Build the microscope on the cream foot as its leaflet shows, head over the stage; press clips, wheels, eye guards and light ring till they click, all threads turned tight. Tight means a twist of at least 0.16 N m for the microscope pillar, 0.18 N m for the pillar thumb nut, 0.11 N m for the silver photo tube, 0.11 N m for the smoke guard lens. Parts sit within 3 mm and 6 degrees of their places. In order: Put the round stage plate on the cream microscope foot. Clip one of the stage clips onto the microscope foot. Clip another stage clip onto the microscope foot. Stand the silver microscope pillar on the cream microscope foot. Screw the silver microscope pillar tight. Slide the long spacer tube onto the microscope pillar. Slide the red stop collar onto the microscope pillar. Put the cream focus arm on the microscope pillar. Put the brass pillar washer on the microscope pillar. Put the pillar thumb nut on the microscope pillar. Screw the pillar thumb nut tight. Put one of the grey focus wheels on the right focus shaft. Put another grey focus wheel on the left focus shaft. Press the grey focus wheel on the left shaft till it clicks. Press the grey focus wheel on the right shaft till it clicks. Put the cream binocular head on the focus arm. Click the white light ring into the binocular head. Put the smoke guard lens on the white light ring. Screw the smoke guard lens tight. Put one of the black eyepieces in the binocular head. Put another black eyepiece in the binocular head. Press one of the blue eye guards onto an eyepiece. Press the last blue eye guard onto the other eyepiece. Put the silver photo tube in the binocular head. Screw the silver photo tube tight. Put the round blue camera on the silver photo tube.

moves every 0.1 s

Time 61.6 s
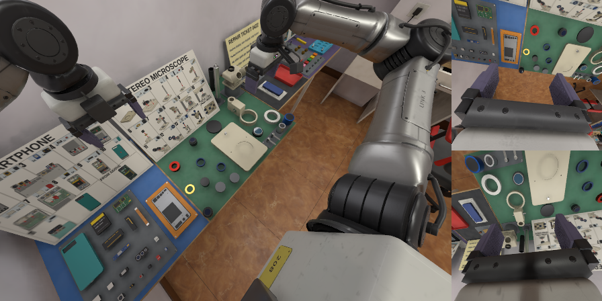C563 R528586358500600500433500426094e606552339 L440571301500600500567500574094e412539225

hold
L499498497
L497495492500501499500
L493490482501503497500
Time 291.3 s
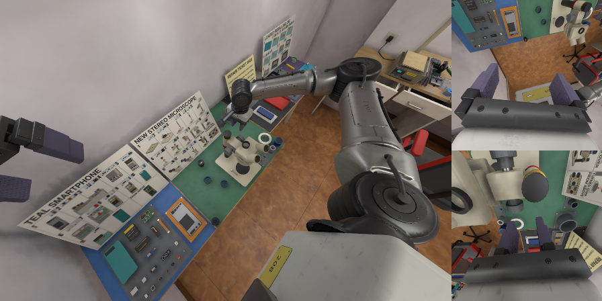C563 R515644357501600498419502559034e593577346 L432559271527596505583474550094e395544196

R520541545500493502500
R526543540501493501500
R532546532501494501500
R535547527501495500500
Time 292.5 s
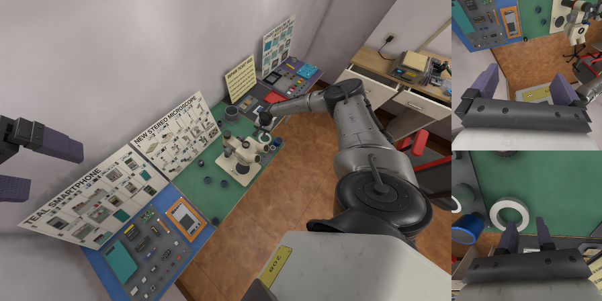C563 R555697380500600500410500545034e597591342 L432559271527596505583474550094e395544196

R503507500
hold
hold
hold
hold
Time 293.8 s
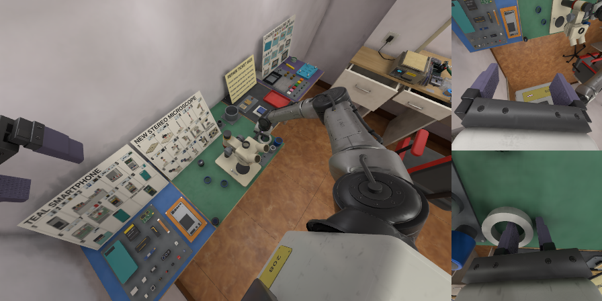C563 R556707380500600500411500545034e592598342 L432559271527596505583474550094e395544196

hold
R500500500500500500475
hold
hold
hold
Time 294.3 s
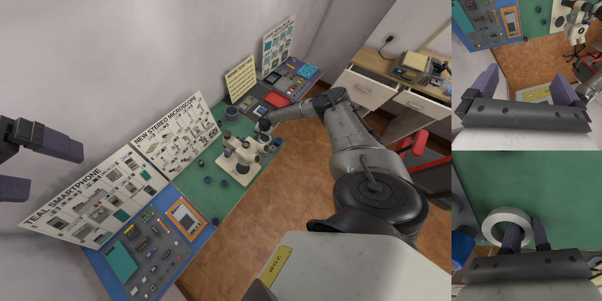C563 R556707380500600500411500545021e592598342 L432559271527596505583474550094e395544196

hold
hold
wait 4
R499494500 L502508502499499499500
R498484498499498500500 L505519504497498498500
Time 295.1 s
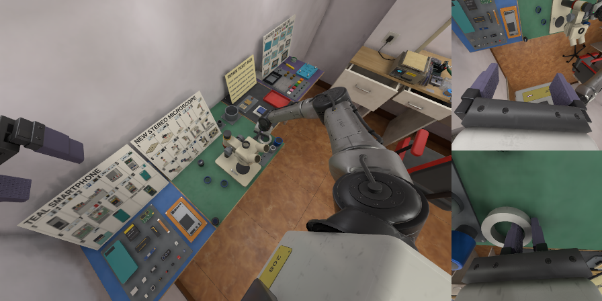C563 R556707380500600500410500545019e592598342 L432560271528596505582474551094e395544197

R493467496499495500500 L511536507493493495500
R488451494498491500500 L517549509488488491500
R484440490497487500500 L520558510482482486500
R481436487496483501500e520469498 L522559511478478481500e500536517
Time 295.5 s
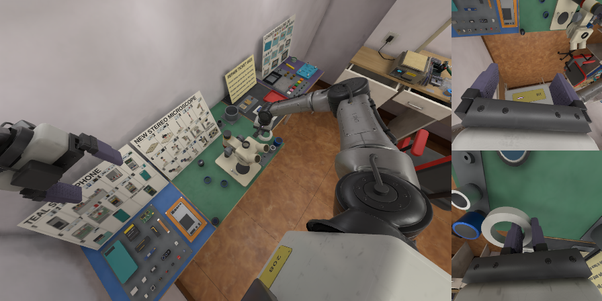C563 R552689378500600498406500534019e600588341 L438578275539592495570474567094e394554202

R478435483495480501500 L522558512477475477500e500540512
R477435481494477501500 L522555513478473474500
R475436478494475501500 L522554514481473471500
R474438476494474502500 L521553514484474470500
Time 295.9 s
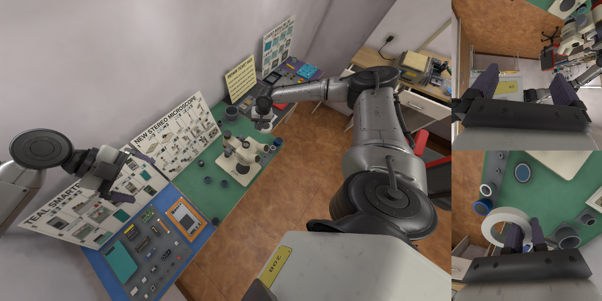C563 R542662370500600491400500503019e606578340 L447601280572568489531482593094e394574206

R472440473494470503500 L520555514488475470500
R471441470494466503500 L519556514491476470500e510565487
R469444466494463504500 L518559514494477472500e515564486
R467448464494460504500 L516560514496479475500e521565486
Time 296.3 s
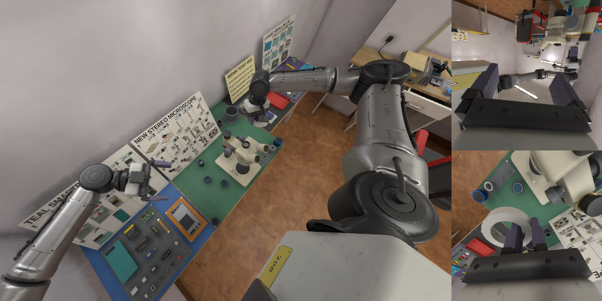C563 R531638358501599484409494458019e606574340 L455625286594532510492492599094e398600201

R467454462494457505500 L515562513498483479500e531571488
R467459461494455506500 L515562511500486483500e540572490
R467467460494454507500 L515558509501490488500e540557495
R468473460495454507500 L514550508501493493500
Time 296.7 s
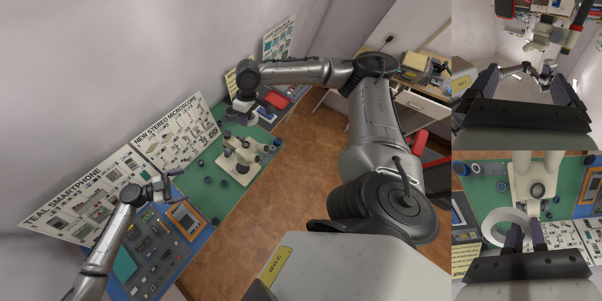C563 R517621342505598479452484414019e596571345 L462650290595508529471500596094e413627198

R469480461496454507500e466495512 L510533506501496497500
R471486463497454508500e465496510 L508517504
R472494464498454508500e464499509 L504505502
R473498464498455508500e464501508
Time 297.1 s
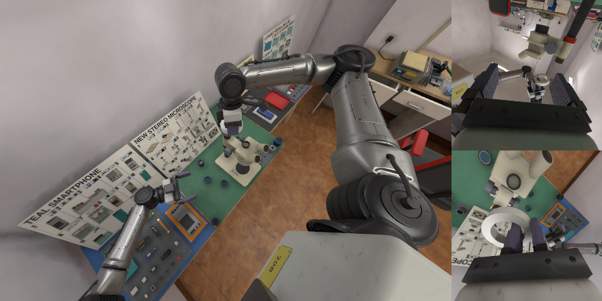C563 R505615327508597479517478404019e582570349 L466659292595505532468500595094e419633199

R474504465499455508500
R476509466499455508500 L500500500
R477516468500455508500
R478521469501455509500
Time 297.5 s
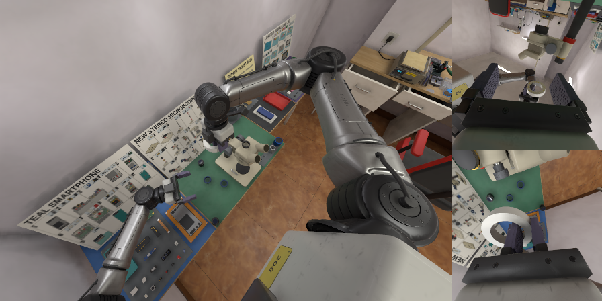C563 R496617314510598483568481429019e566573351 L466659292595505532468500595094e419633199

R479529471502455509500e463514498
R481536473503454508500
R484546478504455508500
R487554482505458507500
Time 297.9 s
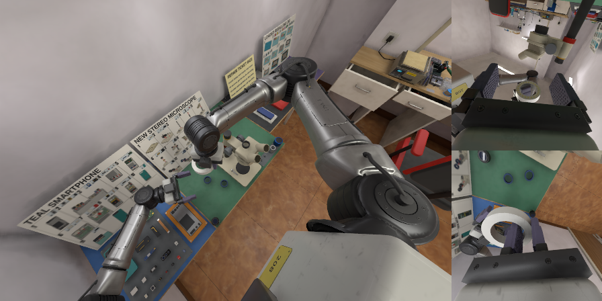C563 R487633302505600494600494493019e552581350 L466659292595505532468500595094e418633199

R492558488505466506500
R496555494504475505500
R499541499502487503500e497517495
R500525501
